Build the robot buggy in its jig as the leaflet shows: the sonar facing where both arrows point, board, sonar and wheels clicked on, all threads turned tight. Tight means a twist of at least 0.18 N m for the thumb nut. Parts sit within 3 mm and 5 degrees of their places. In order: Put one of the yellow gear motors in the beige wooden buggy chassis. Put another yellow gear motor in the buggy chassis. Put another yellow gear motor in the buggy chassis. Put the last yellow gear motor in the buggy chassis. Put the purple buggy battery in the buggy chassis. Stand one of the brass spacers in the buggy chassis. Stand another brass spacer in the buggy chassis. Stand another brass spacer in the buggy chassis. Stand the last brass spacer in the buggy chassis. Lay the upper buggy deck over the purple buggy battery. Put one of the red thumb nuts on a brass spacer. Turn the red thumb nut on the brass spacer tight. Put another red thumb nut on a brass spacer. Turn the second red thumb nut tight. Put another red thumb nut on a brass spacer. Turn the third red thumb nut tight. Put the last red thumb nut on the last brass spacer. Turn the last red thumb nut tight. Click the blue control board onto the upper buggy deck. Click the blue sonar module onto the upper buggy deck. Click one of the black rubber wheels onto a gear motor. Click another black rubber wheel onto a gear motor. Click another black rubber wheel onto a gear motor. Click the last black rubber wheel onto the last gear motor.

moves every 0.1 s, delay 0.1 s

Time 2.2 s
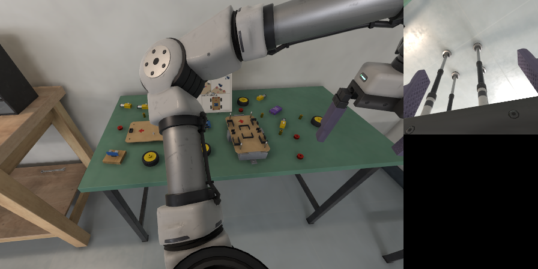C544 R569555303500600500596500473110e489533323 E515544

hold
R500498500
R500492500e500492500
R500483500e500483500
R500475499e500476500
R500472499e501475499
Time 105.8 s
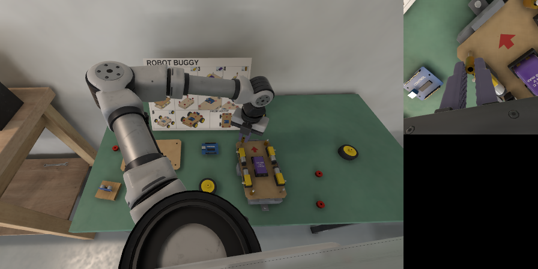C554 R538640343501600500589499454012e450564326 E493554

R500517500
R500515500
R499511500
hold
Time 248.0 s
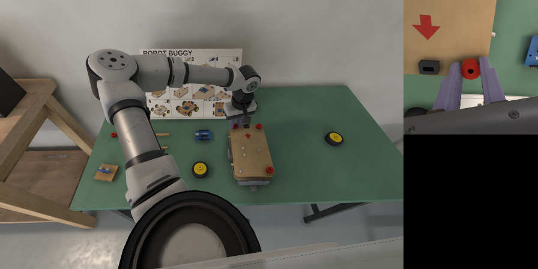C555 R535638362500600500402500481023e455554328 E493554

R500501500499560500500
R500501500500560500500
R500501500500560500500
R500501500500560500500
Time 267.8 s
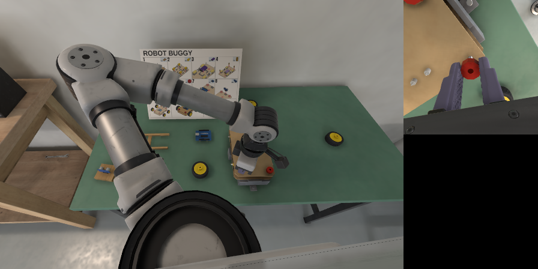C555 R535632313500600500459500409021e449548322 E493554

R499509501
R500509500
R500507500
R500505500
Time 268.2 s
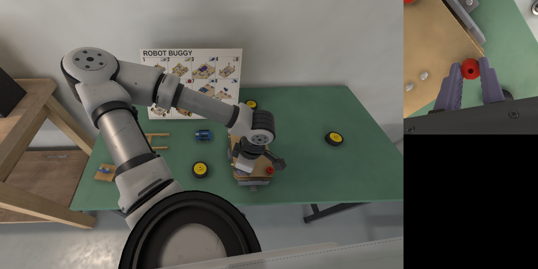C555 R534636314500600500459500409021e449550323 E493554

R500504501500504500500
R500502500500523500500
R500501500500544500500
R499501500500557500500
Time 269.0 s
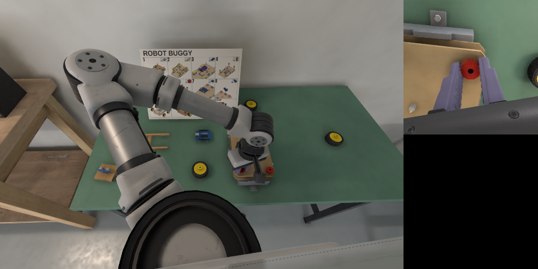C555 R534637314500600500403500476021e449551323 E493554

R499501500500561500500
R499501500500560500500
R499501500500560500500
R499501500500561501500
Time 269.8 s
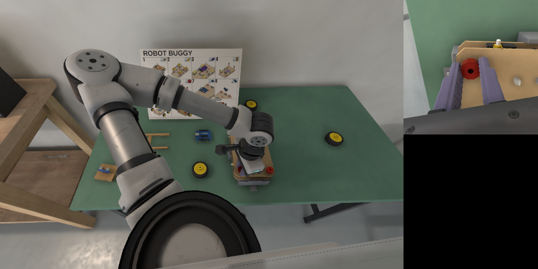C555 R535637314500600500485500599021e449551323 E493554

R499502500500561501500
R499502500500561500500
R499502500500560500500
R499502500500560500500
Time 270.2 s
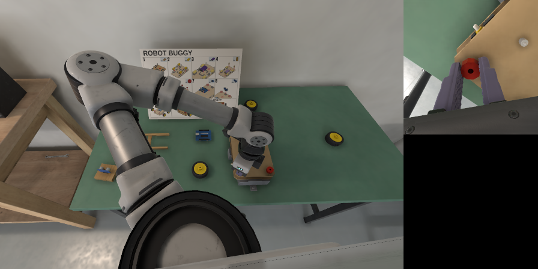C555 R535637314500600500563500578021e449552324 E493554

R499502500500561500500
R499502501500561500500
R499502501500561500500
R499502501501560500500
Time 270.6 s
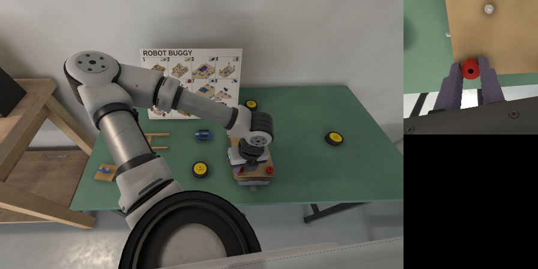C555 R535637314500600500600500506021e449552323 E493554

R499502501501560500500
R499502500500561500500
R499502500500561500500
R500502500500561500500
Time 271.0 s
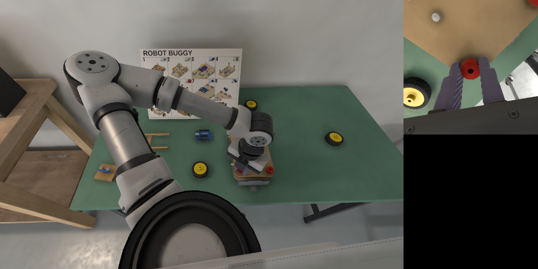C555 R534637314500600500572500431021e449552323 E493554

R500502500500557500500
R500502500500538500500
hold
hold
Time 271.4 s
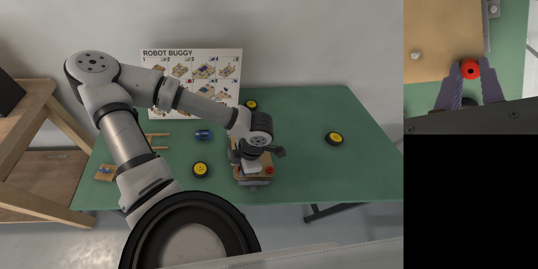C555 R535637314500600500508500400021e449552324 E493554

hold
R500502500500500500510
hold
hold
hold
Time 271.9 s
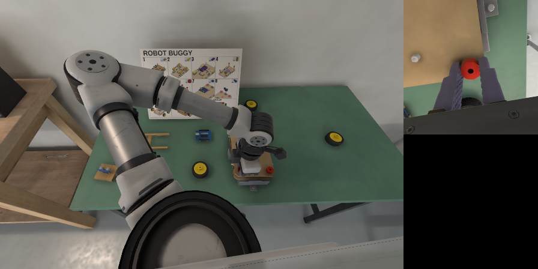C555 R534638314500600500505500400028e449552324 E493554

R500500500
hold
R500500500500488500500
R500500500500466500500
R500500500500448500500
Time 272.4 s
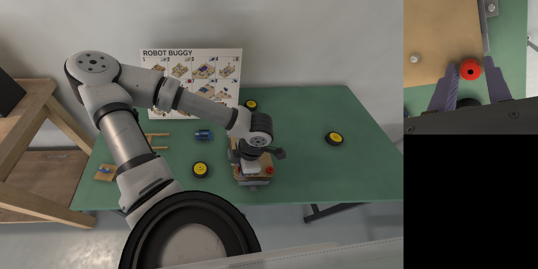C555 R534638314500600500510500401031e449552324 E493554

R500500500500441500500e498501500
R500500500500440500500
R500500500500440500500
R500500500500441500500
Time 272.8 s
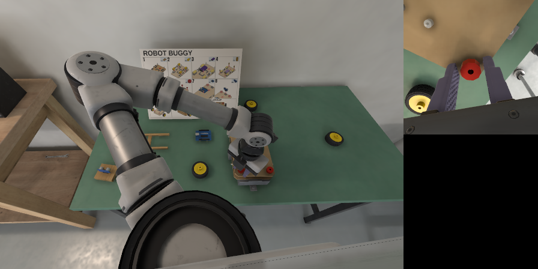C555 R534638314500600500576500435031e449552324 E493554

R500500500500441500500
R500500500500440500500
R500500500500440500500
R500500500500440500500
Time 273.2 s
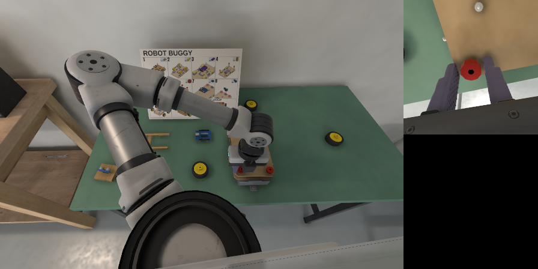C555 R534638314500600500599500511031e449552324 E493554

R500500500500441500500
R500500500500441500500
R500500500500440500500e497502500
R500499500500440500500
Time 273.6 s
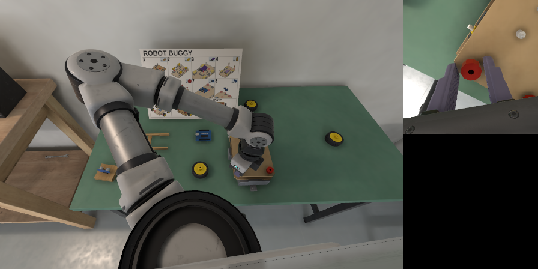C555 R534638314500600500560500580031e449551324 E493554

R500499501500440500500
R500500501500441500500
R500500500500440500500
R500500499500440500500
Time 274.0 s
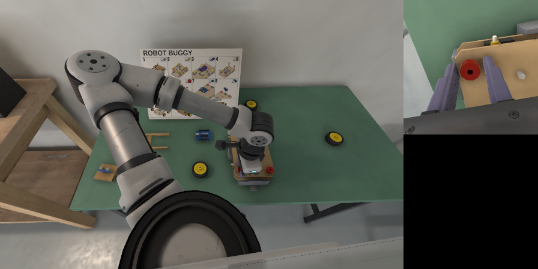C555 R534638314500600500482500598031e449552324 E493554

R500500500500440500500
R500500500500441500500e499502500
R500500500501441500500
R500500500501440500500
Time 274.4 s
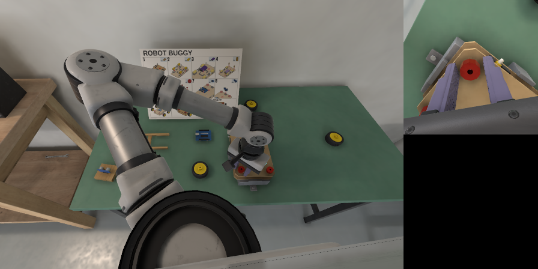C555 R534638314500600500416500554031e449552324 E493554

R500500500500440500500
R500500500500440500500
R500500500500441500500
R500500500500441500500
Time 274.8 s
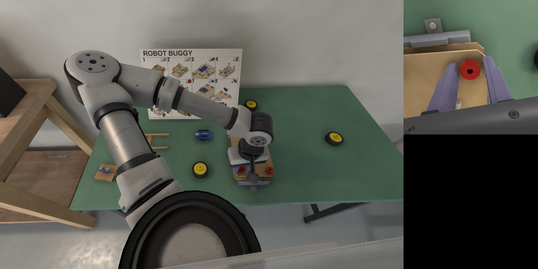C555 R534638314500600500403500475031e449552324 E493554

R500500500500440500500
R500500500500452500500
R500500500500474500500
hold
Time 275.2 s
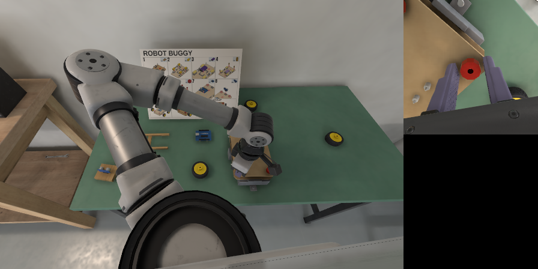C555 R534638314500600500448500414031e449551323 E493554

hold
hold
R500500500500500500482
hold
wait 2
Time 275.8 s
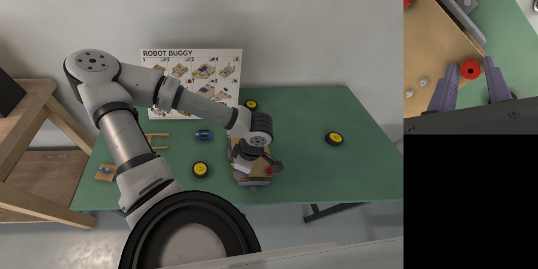C555 R534638314500600500455500411031e449551323 E493554

hold
hold
R500500500500513500500
R500500500500535500500
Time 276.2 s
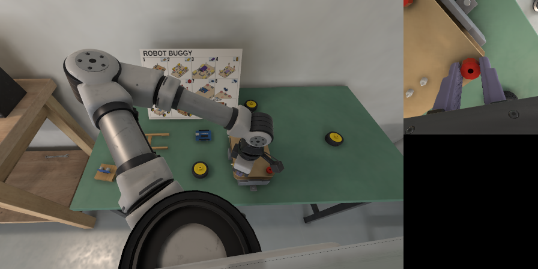C555 R534638314500600500454500411023e449551323 E493554

R500500500500552500500
R500500500500558500500
R500500500500560500500
R500500500500560500500
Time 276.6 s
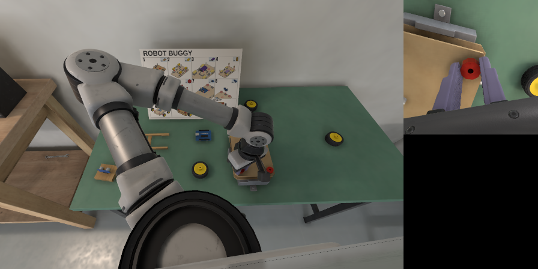C555 R534638314500600500408500461023e449551323 E493554

R500500500500560500500
R500500500500560500500
R499500500500560500500
R499500500500560499500
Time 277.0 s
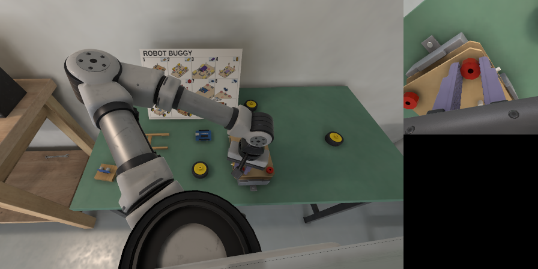C555 R535638314500600500409500542023e449551324 E493554

R499500500500560499500
R499500500500560500500
R499500500500559500500
R499500500500559500500
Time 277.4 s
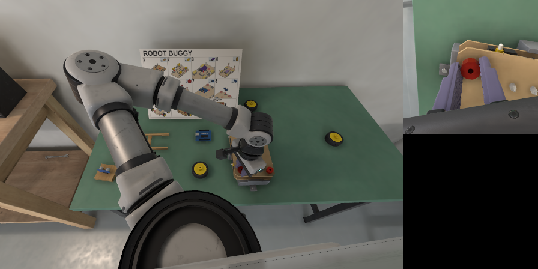C555 R535638314501600500469500595023e449552323 E493554

R499500500500560500500
R499500500501560500500
R499500500501560500500e499504500
R499500500500560500500
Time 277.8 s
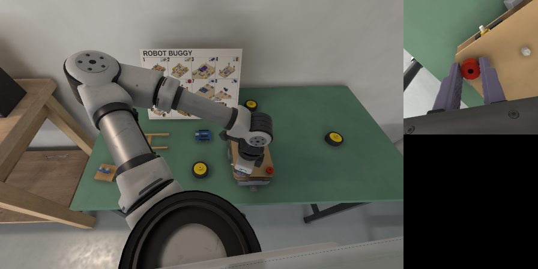C555 R535638314501600500548500588023e449552323 E493554

R499500500500560500500
R499500500500560500500
R500500500500560500500
R500500500501560500500
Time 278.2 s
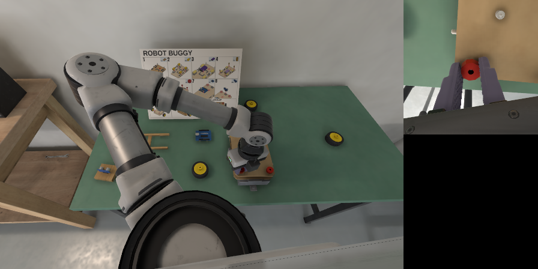C555 R534638314500600499597500524021e448553323 E493554

R499500500501560500500
R499500500500560500500
R499500500500560500500
R499500500500559500500
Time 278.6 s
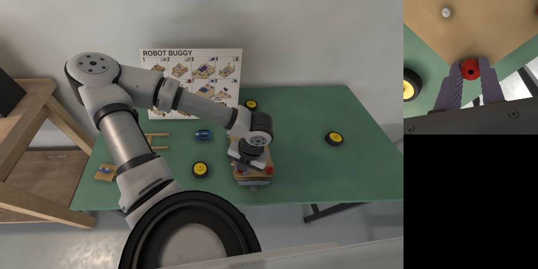C555 R534638314500600500583500445021e449553323 E493554

R499500500500559500500
R499500500500560500500
R499500500500548500500
R499500500500526500500
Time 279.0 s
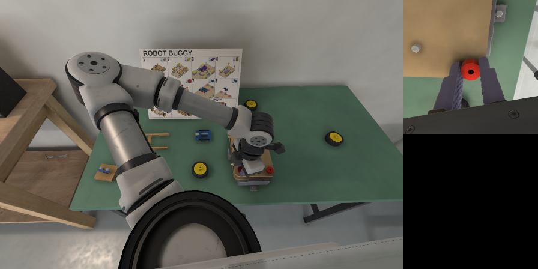C555 R535638314500600500517500401021e449553324 E493554

hold
hold
hold
R499500500500499500510
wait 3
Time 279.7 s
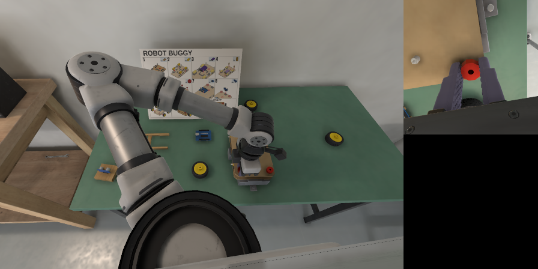C555 R535638314500600500504500400021e449553324 E493554

hold
hold
R500500500500488500500
R500500500500466500500
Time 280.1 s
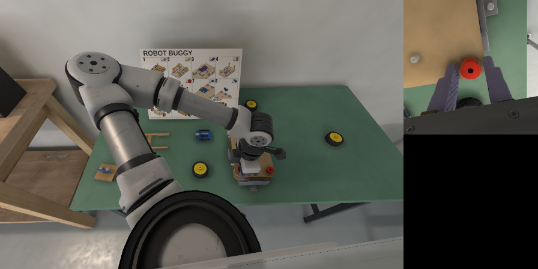C555 R534638314500600500505500400031e449553324 E493554

R500500500500448500500
R500500500500441500500
R500500500500440500500
R500500500500440500500
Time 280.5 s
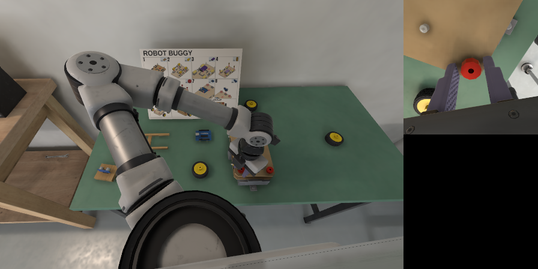C555 R534638314500600500567500426031e449552324 E493554

R500500500500440500500
R500500500500440500500e498503500
R500500500500440500500
R500500500500440500500
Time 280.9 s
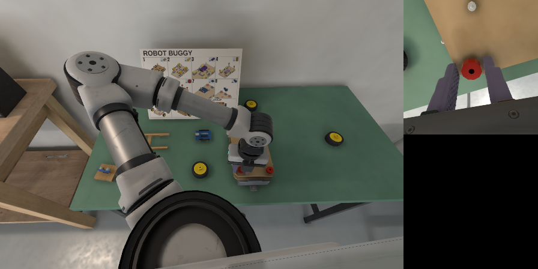C555 R534638314500600500600500500031e449552323 E493554

R500500500500440500500
R501500500499440500500
R501500500499441500500
R500500500500441500500
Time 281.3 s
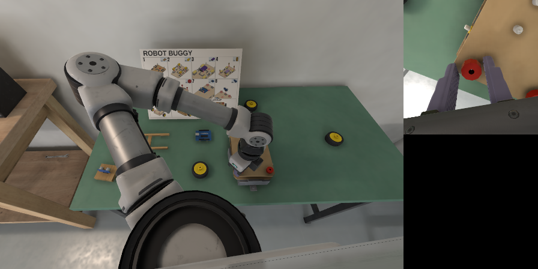C555 R534638314500600499568500573031e449553323 E493554

R500500500500440500500
R500500500500440500500
R500500500500440500500
R500500500500440500500
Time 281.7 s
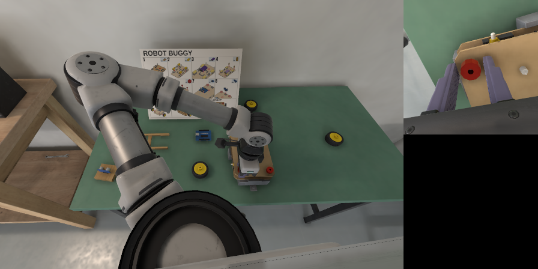C555 R534638314501600500493500600031e449552323 E493554

R500500500500440500500
R500500500500440500500
R500500500500440500500
R500500500500440500500e501504501
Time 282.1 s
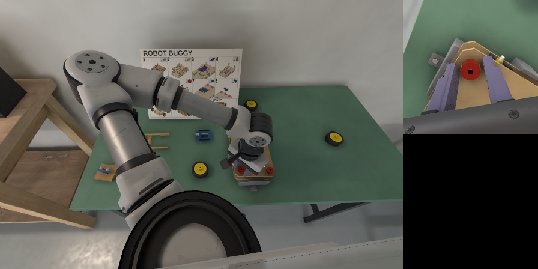C555 R534638314501600500422500562031e449552323 E493554

R500500500500441500500
R500500500500441500500
R499500500500440500500
R500500500499440500500
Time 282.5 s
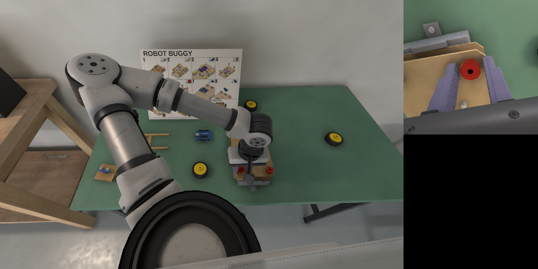C555 R534638314500600501401500485031e449553324 E493554

R500500500499440500500
R500500500500440500500
R500500500500452501500
R500500500500474500500
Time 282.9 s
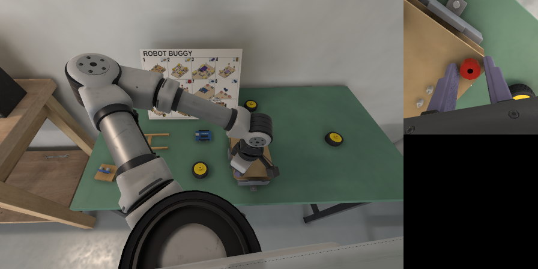C555 R534638314500600500443501418031e449553323 E493554

hold
hold
hold
R500500500500501500482
hold
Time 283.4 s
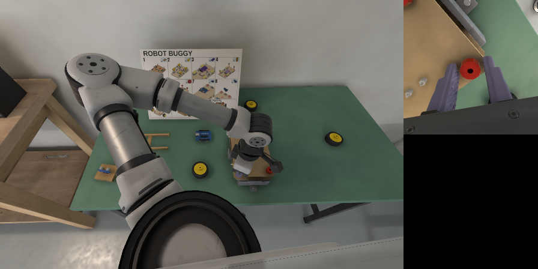C555 R534638314500600500455500411031e449553324 E493554

hold
hold
hold
hold
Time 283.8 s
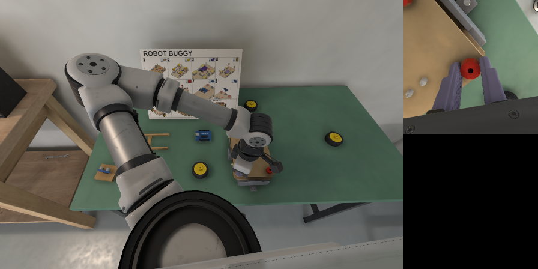C555 R534638314500600500454500411023e448553323 E493554

R500500500500512500500
R500500500500534500500
R500500500500552500500
R500500500500559500500
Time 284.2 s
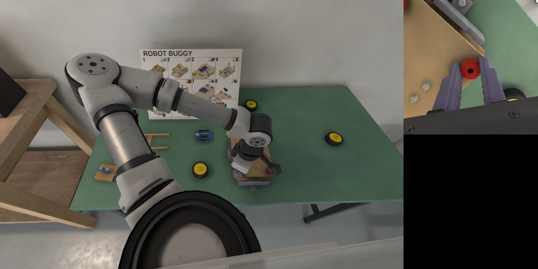C555 R534638314500600500438500421023e449553323 E493554

R500500500501559500500
R500500499501560500500
R500500499501560500500
R500500499500560500500
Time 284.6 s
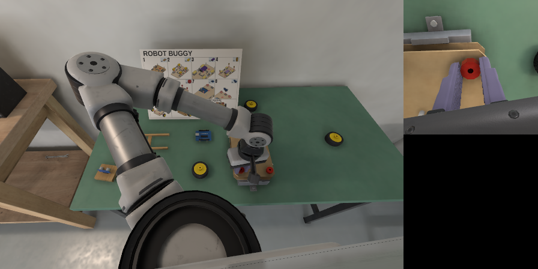C555 R534638314500600501400500491023e449552324 E493554

R499501499500560500500
R499501499500560500500
R499501499500560500500
R499501499500560501500
